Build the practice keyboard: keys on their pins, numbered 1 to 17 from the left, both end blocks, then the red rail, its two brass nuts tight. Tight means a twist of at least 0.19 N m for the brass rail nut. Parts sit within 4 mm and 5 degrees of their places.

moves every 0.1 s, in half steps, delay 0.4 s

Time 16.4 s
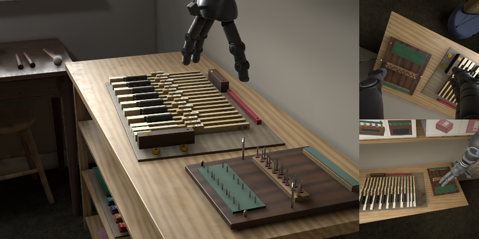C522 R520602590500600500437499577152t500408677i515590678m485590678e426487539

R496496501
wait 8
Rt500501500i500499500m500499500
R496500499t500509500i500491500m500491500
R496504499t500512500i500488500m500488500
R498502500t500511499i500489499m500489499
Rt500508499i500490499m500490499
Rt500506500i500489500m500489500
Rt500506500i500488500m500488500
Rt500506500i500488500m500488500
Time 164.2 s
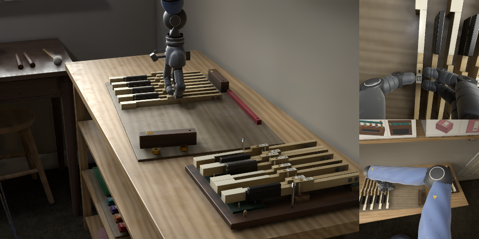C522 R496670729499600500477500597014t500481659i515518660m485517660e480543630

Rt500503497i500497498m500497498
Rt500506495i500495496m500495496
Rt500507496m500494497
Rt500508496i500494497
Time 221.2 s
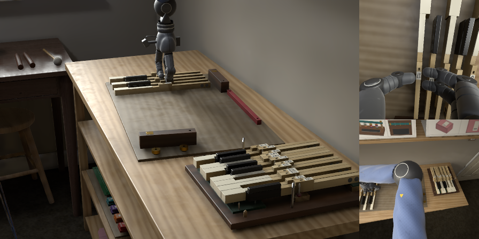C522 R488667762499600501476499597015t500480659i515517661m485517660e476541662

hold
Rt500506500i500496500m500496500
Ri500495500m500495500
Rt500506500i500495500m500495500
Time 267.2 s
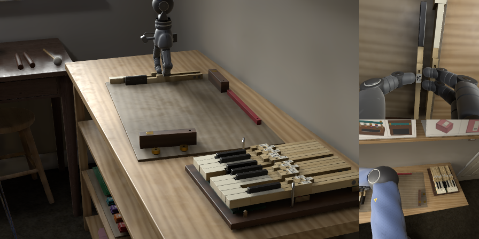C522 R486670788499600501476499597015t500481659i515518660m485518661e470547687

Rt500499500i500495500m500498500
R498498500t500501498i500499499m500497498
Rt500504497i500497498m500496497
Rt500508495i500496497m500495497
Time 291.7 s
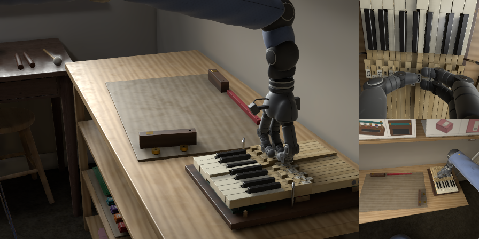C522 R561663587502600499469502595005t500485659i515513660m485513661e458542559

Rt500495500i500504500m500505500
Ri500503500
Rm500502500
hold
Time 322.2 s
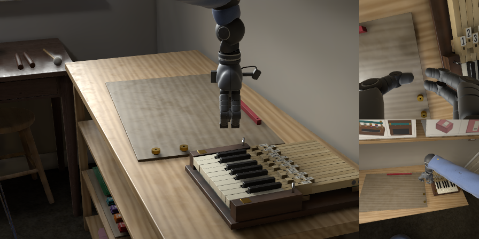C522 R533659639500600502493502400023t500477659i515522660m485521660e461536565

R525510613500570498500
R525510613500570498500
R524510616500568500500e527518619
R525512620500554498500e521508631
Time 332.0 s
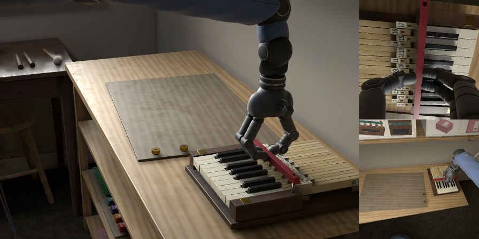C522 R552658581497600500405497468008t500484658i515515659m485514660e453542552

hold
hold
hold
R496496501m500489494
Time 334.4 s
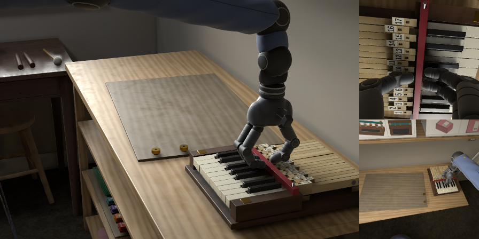C522 R552663581497600500405497468021t500477658i515521660m485521660e454544552

R490472509
R474470527500496500500m500501500e495486497
R454478547500490500500m500498500
R435482568500472498500
R421488585500452500500
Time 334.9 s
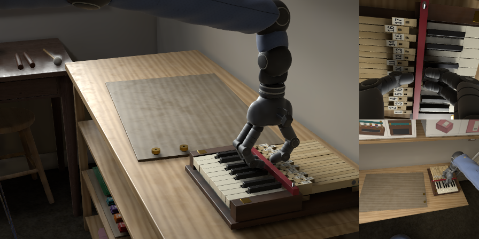C522 R551662581497600500405497468025t500476658i515522660m485525660e453544552

R416494590502438500500e486490485
R414502592502432500500e492488494
R412512593502428500500
R414524592502430501500
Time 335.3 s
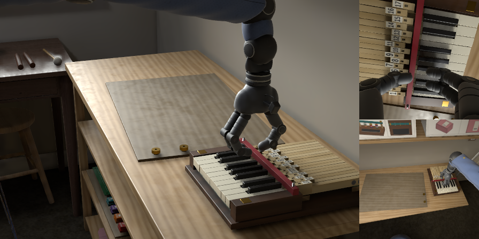C522 R542658591498600499409498458028t500474658i515524660m485525660e449540547

R417530587502438501500
R423532584504446501500e512506513
R432528571504466501500
R446522555502486501500
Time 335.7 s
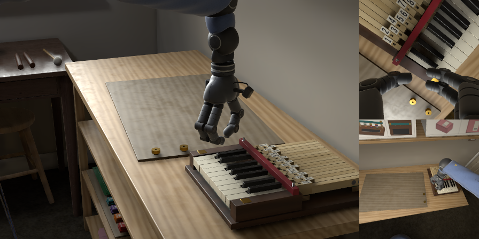C522 R524659611500600499441499419028t500474658i515524660m485525660e446538544

R462518539
R479516524
R488512511
R493506504
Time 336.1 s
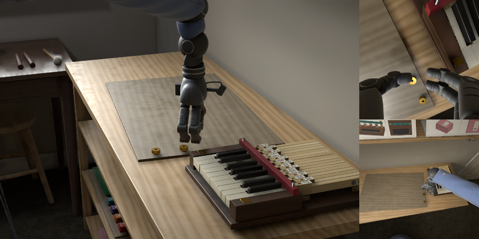C522 R507666628501600500476500403028t500474658i515524660m485525660e449538547

R496500501
hold
hold
hold
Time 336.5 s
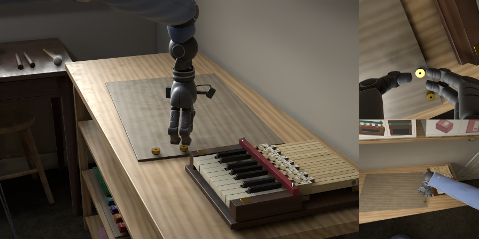C522 R502670634500600500478500403028t500474658i515524660m485525660e451540549

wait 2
R498500500
R498506500
R496512501500498500500
R496518501e504522499
R496520501500498500500e503530497
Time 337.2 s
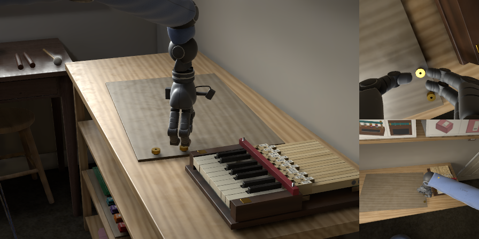C522 R502670634500600501478501403028t500474658i515524660m485525660e451540549

R498520500e503530497
R498514500e501520498
R496508501e502514501
hold
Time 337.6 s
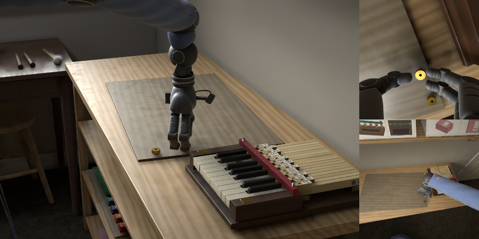C522 R501674634499600501479501402028t500474658i515524660m485525660e451543549

hold
hold
Rt500505500i500496500m500495500
hold
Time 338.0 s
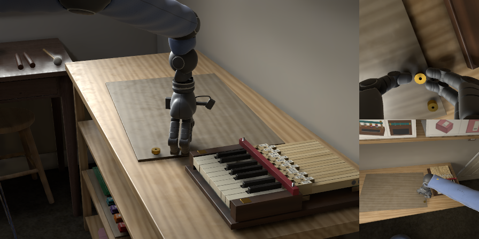C522 R502677634499600501479501402028t500474658i515524660m485525660e452546549

Ri500496500
Rt500503500i500496500m500496500
R498498500i500496501m500496501
Rt500503501i500496501m500496501
Rt500498500i500501500m500495500
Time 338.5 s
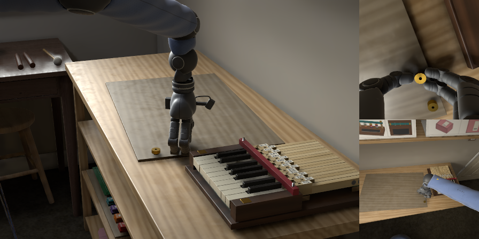C522 R501677634500600501479501402020t500478658i515520659m485520660e452547549

Rm500495500
Rt500502499i500498499m500499499
Rt500507497i500495498m500498498
Rt500510496i500492497m500496497
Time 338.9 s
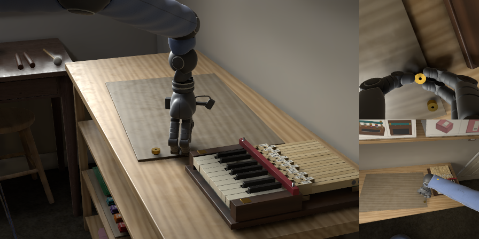C522 R501677634500600501479501402015t500480659i515518660m485517660e452547548

Rt500507497i500494498m500496498
Ri500494498m500495498
Rt500506497i500493498
Rt500507497
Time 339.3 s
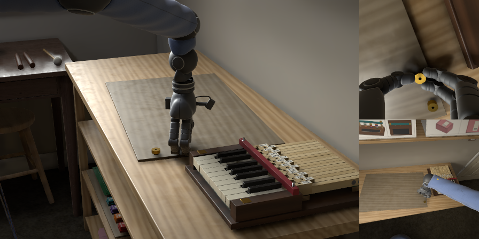C522 R502677634500600501479501402013t500481658i515517659m485515659e452547549

Rm500494498
Rt500508497i500493497
R499492502i500492497
R499482502t500508496
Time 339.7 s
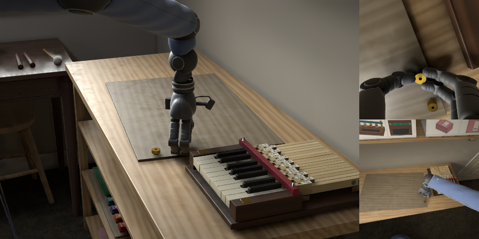C522 R501677634500600501479501402011t500482658i515516659m485515659e452547549

R507468496500498500500
R522454488500496500500
R540448479500482500500
R558454469498460500500
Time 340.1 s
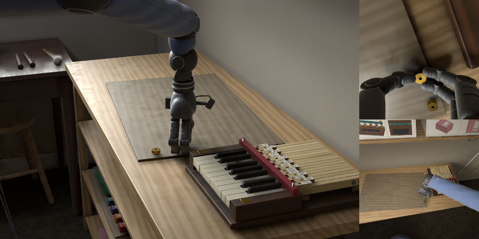C522 R502676634500600501479501402011t500482658i515516660m485515660e452547549

R571458463498442500500e505474513
R571458463500432500500e506472517
R571458461500430500500e506472517
R570460459498430499500
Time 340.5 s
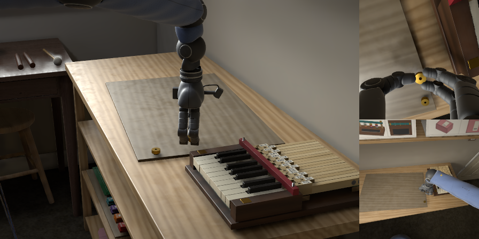C522 R511666629499600501495501400011t500482658i515516660m485515660e450542548

R569464464498440499500
R561476466500462498500
R549486475500482498500
R534496481
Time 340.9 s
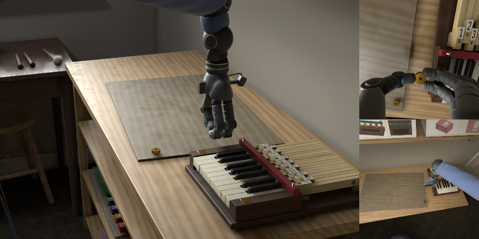C522 R525659621499600501540501408011t500482658i515516660m485515660e451537550

R520502489498498499500
R507502496
R502500500
R498498500i500492495
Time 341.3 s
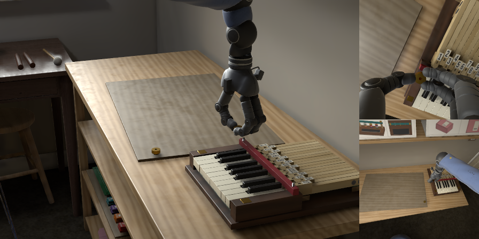C522 R538655614499600501562501421011t500482658i515516660m485515660e453534555

hold
hold
hold
hold
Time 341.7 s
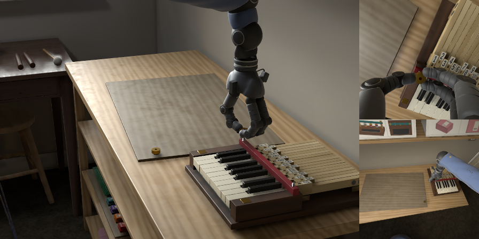C522 R541657613499600500562500422011t500482658i515516660m485515660e455534556

hold
R496498501
R499502502502498500500
R499504502
R499504502500498500500
R497504503
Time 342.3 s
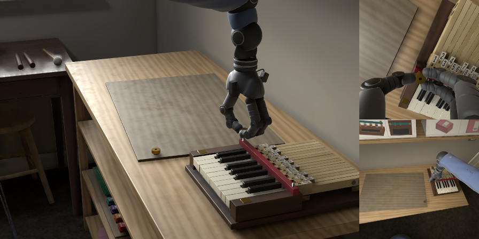C522 R541657613500600500562500422011t500482658i515516659m485515660e455534556

R497504503
R498504500
R498502500
hold
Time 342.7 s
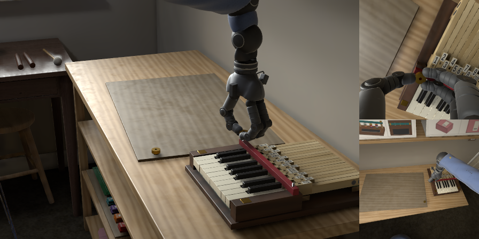C522 R541658613499600500563501422011t500482658i515516659m485515660e455535556

R497498503
hold
hold
hold
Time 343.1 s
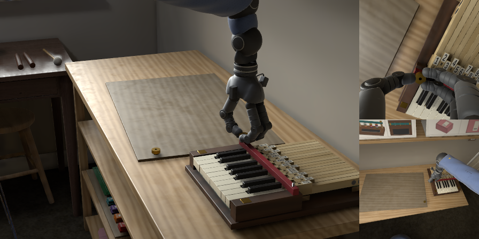C522 R541660613499600500563501422011t500482658i515516659m485515660e455536557

R498496500500526500500i500491496m500493497
R499498502500554500500t500509496
R499498502500576500500e504518501
R499498502500590498500
R498498500500596498500
R498498500500598500500
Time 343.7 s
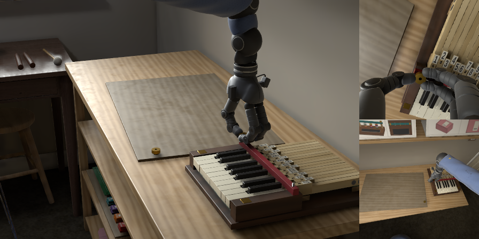C522 R541660613499600501552501414011t500482658i515516659m485514660e455537556

R498498500500596500500e507520504
R498498500500596500500
R496498501500598500500
R496498501500598500500
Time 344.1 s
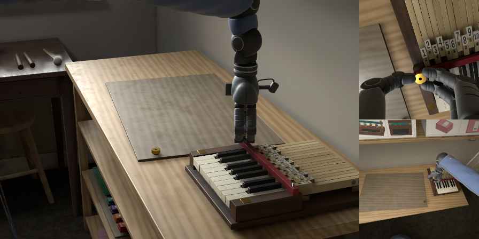C522 R541660614500600501486501401011t500482658i515516659m485514660e455541555

R496498499500596500500e505516503
R496498499500596500500
R496498499498598500500
R494498500498598500500
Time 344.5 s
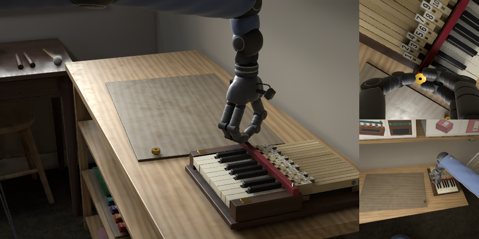C522 R542660613500600501422500438011t500482658i515516659m485514660e455545554

R494498500500596500500e502516500
R494498500500594500500
R494498500498592500500
R494498500498592500500
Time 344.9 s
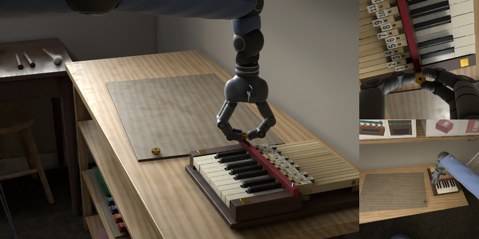C522 R542660613499600501400499507011t500482658i515515659m485514660e455548553

R492498502500592500500e502514501
R492498502500594500500
R492498502500592500500
R492498502498592500500
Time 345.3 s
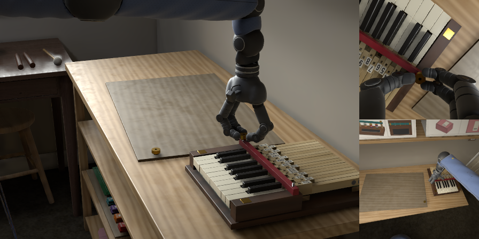C522 R542660613499600501430499571011t500481659i515515659m485514660e455551552

R492498502498592500500e502514501
R492498502500592500500e500512498
R492498502500592500500e500512498
R492498502498592500500
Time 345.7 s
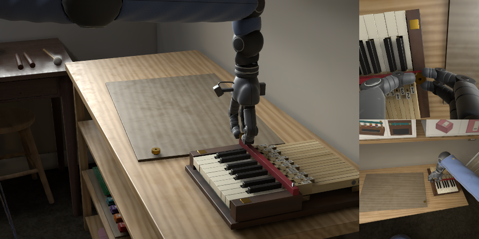C522 R542660612500600501494499600011t500481659i515515659m485514660e454554551

R493498504498592500500
R493498504500592498500
R493498504500592498500e500514498
R493498504500592500500e503508505
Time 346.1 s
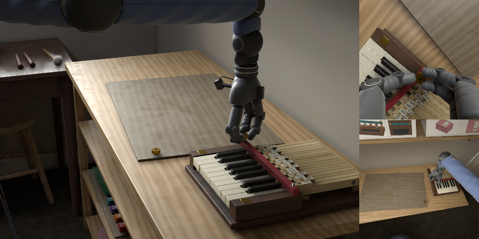C522 R541660612499600501567500574011t500482659i515515659m485514660e454557551

R495498505500592500500e503508505
R495498505500592500500t500508496i500492496m500494497e503506503
R495498503500582500500t500503498i500497498m500497499e503496505
R495500503498568500500t500499500i500501500m500501500
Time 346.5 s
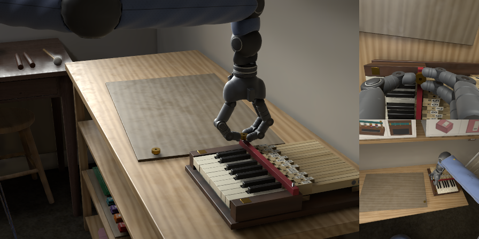C522 R541660613500600501598500520011t500482658i515515659m485515660e454559550

R495498503498540500500t500498500i500501500m500502500
R497498503500512500500t500497500i500502500m500502500
R496498501500480500500t500496500i500503500m500503500
R496498499500452500500t500494500i500507500m500507500
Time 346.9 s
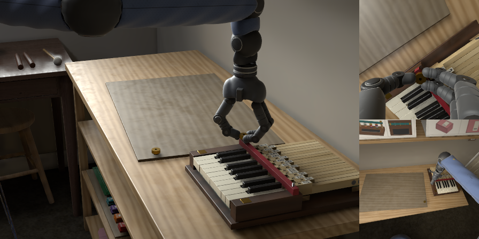C522 R541660613500600501590501457012t500482658i515516659m485515660e454558550

R496496501500430500500i500507500m500508499e503494503
R498496500502414500500i500504501m500505500
R498496500502408500500m500501500e503492505
R498498499500408500500i500499500
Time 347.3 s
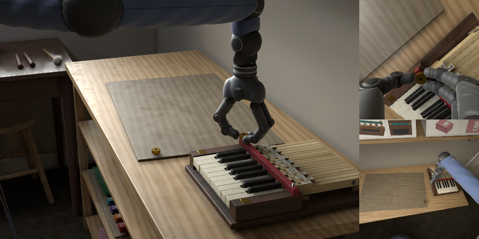C522 R540660613499600500590501457019t500478658i515520659m485519660e454559551

R500494500500408498500i500499500e503492505
R498496500500408500500
R498496499500408500500e504488507
R500496500500408500500
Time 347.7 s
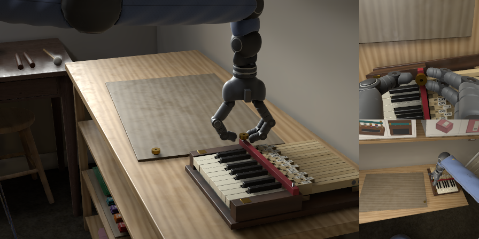C522 R540660613499600501598501520029t500474658i515525660m485525660e454557551

R500494500500408500500
R499496502500408500500e504488507
R499496502502408500500
R499496502500408500500
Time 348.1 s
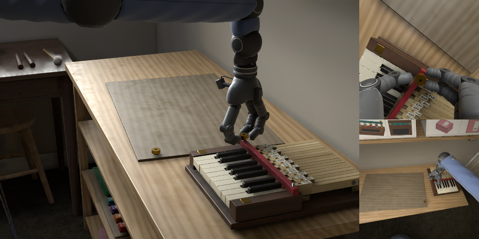C522 R541660612500600501561500579028t500474658i515524660m485525660e454554551

R500496500500408500500
R500496502500406500500e504486509
R499496502500404498500
R497496503500402500500
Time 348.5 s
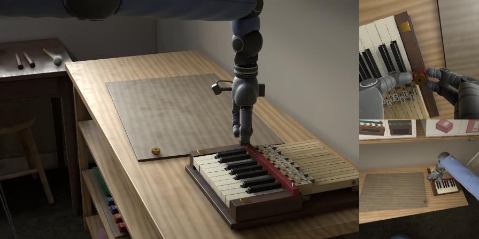C522 R541660613499600501486499599028t500474658i515524660m485525660e455550552

R497496503500404500500
R499496502502404500500e504486509
R499496502500404500500
R499494502500404498500
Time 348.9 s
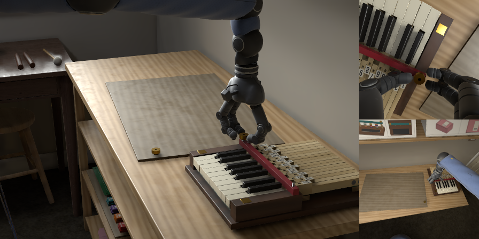C522 R541660613499600500423499563028t500474658i515524660m485525660e455547553

R497496503500404500500
R497496503500404500500e505486511
R497496503500404500500
R497496503500404500500e502482510
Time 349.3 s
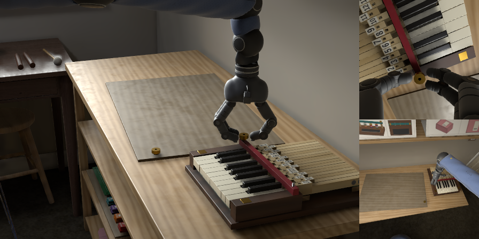C522 R542660613500600501400500503028t500474658i515524660m485525660e455544554

R496496501500404500500
R496494501500404500500
R496496501500402500500e502484510
R496496501502404500500t500503500i500497500m500497500
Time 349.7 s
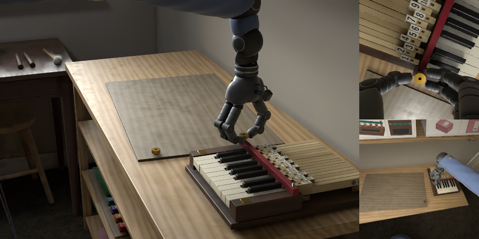C522 R541660613499600500424500435028t500474658i515524660m485525660e455541555

R497496503500404500500t500502499i500498499m500499499
R496494501500404500500t500502500i500498500m500498500
R496496501500416500500t500502499i500498499e500500502
R496496499500432500500t500500501i500499501
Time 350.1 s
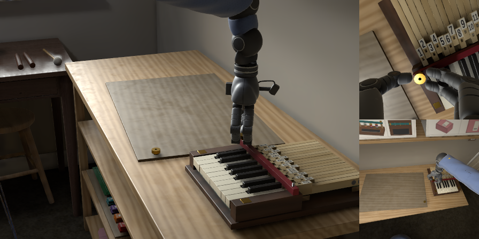C522 R541660613500600501489501401028t500474658i515524660m485524660e455536557

R496496499500458500500t500501500i500498500m500498500
Ri500500501m500499500
Rt500503499i500498499m500498499
Rt500500501i500501500m500500501
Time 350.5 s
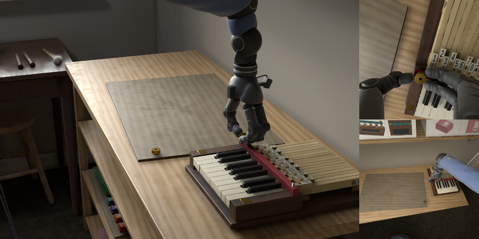C522 R541660613500600501553501415023t500477658i515522660m485522660e455533558

Rt500501501i500498500m500498501
R499498502t500504500i500495500m500496500
R499500502t500505500m500495500
Rt500499500i500501500m500495500
Rt500502499i500498499m500498499
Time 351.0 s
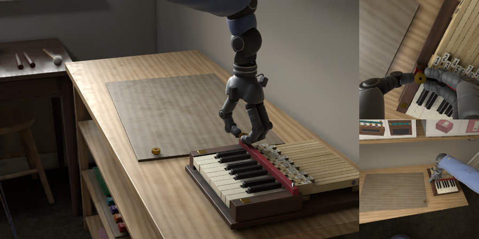C522 R540660613500600501563501423020t500478658i515521660m485521660e455532558

Rt500506496i500494497m500495497
R496498501500504500500t500509495i500492496m500494496
R497498503500524500500t500507497i500495498m500495498
R499496502500548500500t500507497i500494498m500495498
R498496500500570500500m500494498
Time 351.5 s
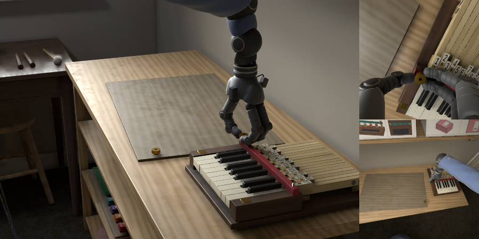C522 R541661613500600501563501422016t500480659i515518660m485517660e455533558

R499498502500588500500t500508496i500493497m500493497
R499498502500594500500t500510495i500492496m500493496
R498498500500596500500
R498496500500596500500i500491496m500493497e504522499
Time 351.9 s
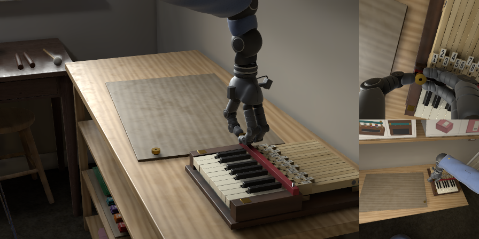C522 R541661614499600501541501409014t500481658i515517660m485517660e455534557

R498496500498596500500
R496496501498596500500
R496496501500596500500
R496498499500596498500e501518498
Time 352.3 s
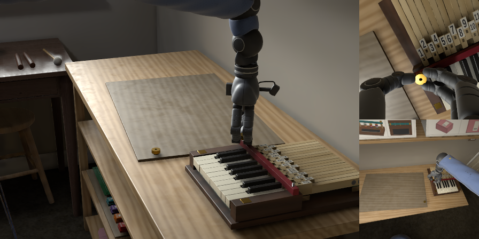C522 R541661614500600501470501405012t500482658i515517659m485515659e455540555

R496498499500596498500
R494496501500596500500
R494498500500598500500
R494498500500598500500e505516503
